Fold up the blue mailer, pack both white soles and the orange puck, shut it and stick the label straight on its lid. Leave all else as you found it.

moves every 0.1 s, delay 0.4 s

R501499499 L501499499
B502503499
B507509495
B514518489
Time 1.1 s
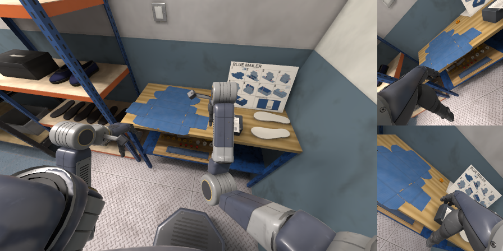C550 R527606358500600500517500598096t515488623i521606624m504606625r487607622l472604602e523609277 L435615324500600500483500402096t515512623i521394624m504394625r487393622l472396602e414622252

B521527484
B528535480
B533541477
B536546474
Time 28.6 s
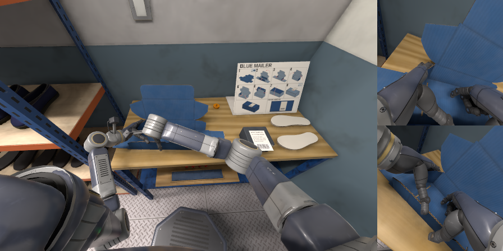C550 R464628337502600491478509597057t515498624i515596625m506544574r490540566l478539560e544592298 L450630350585551512525480405096t521537606i521371607m504369608r487369604l470377586e438630252

R551498500502504513500e550528473 Lt482496501i500501501
R550501500500504512500e545527468
R550502500498504511500e539525463
R550503501498504511500e534524459
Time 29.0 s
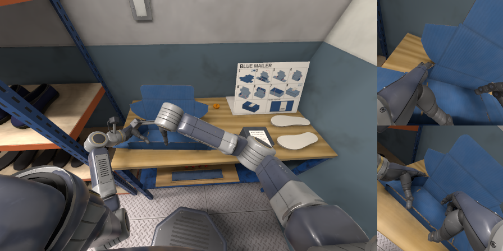C550 R475615336491599495480503598057t515498625i515596626m506544574r490540566l478539560e557594298 L450630350585551511525480405096t519537606i521370607m504369608r487369604l470377586e438630252

R550503501498504512500 Lt483495502
R550504501498504512500
R545508505498504512500
R537517509499504514500
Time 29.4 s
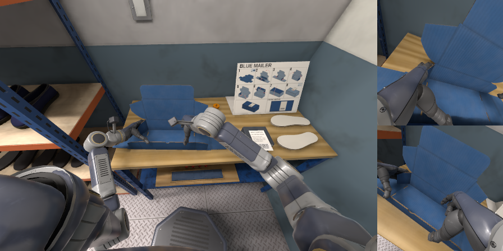C550 R497615336472596497486499599057t515498624i515596626m506544574r490540566l478539560e577606284 L449630350585551511525479405096t518537606i521370607m504369608r487369604l470377586e437630252

R532523512499504516500
R530524512499504516500
R521526513499504516500 Li501502501
R506531514499505516500e486510482
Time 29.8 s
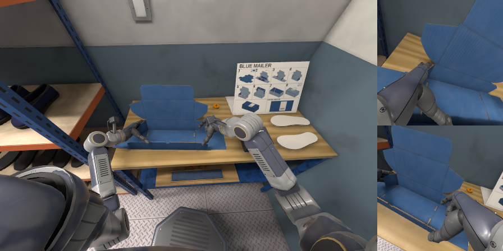C550 R517617338454589496492500600057t515498624i515596626m506544574r490540566l478539560e586616264 L449630350585551511525479406096t518537605i521370607m504369608r487369604l470377586e437630252

R498526512500504512500 Lt483495503
R498513505500502505500 Lt483494503
hold
hold
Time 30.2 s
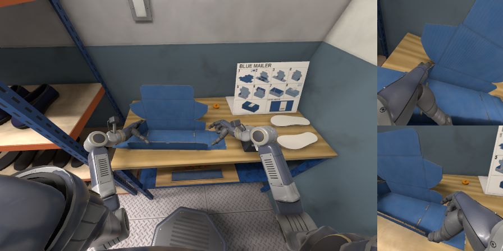C550 R529627343433575499498500600057t515498624i515596626m506544574r490540566l478539560e581624250 L449630350585551511525479406096t518537605i521370607m504369608r487369604l470377586e437630252

Li500502501
hold
R499500500
R498500501
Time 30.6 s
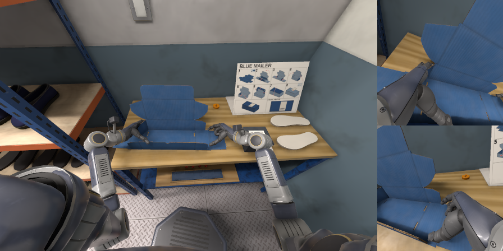C550 R528634346426567501502500600057t515498624i515596626m506544574r490540566l478539560e578626247 L449630350585551511525479406096t518537606i521370607m504369608r487369604l470377586e437630252

Li500501501
hold
Li499501501
hold
Lt483494503
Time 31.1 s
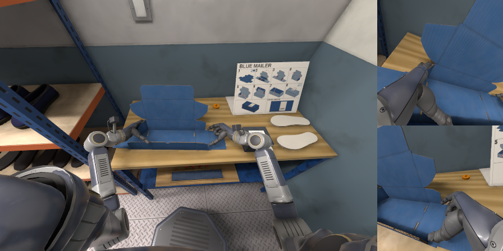C550 R527633346426567501502500600057t515498624i515596626m506544574r490540566l478539560e579625247 L449630350585551511525479406096t518537606i521371607m504369608r487369604l470377585e437630252

Rt500496500i500505498m500501505r500500501 Li500501501
Rt499484496i502517493m499510522r499499512l501500505
Rt499475490i504525488m497544540r496523541l499508530
Rt501472483i505524486m498577529r494564546l494541545
Rt500481486i504518488m499575509r497582525l489578523
Rt500490491l490574495 Li500502502
Rr503527492l497541483
Rr502514493l502513489
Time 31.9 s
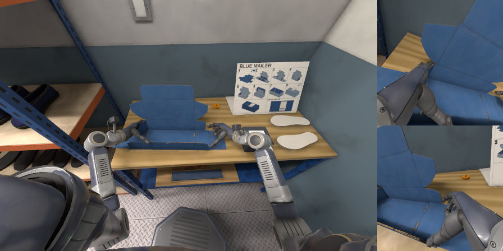C550 R528633346426567501502500600086t514483621i517612619m505556600r489541584l479538570e579625247 L449630350585551511525479405096t518537606i521370607m504369608r487369604l470376585e437630252

Rt501500499m500501499r501509495l502506494
R495500500l500505494
R485502501501500499500l499503496 Lt483493503
R481504502501500496500
